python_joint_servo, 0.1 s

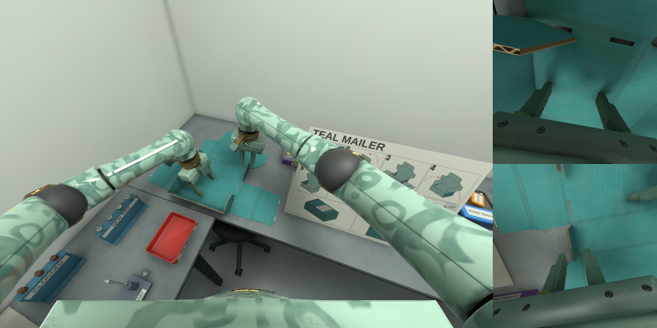R joints 69 -5 -61 45 93 -115 99, 545 -3 78, -7 3 -100, 31 95 1, 28. L joints 56 32 -66 81 102 -98 -41, 480 154 17, -10 -23 -97, 92 -39 0, 72. Torso joints 393. Base. Head 0 50. Camera 123 0 566, 64 0 -76, 0 -100 0
right.servo_j([1.209, -0.084, -1.071, 0.793, 1.622, -2.001, 1.727])
right.gripper.move(0.028)
left.servo_j([0.984, 0.551, -1.151, 1.417, 1.779, -1.713, -0.711])
left.gripper.move(0.072)
torso.move(0.393)
base.move(0.000, 0.000, 0.000)
head.move(0.000, 0.871)

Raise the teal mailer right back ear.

right.servo_j([1.220, -0.094, -1.062, 0.754, 1.631, -2.003, 1.761])
left.servo_j([0.968, 0.545, -1.152, 1.401, 1.761, -1.695, -0.738])
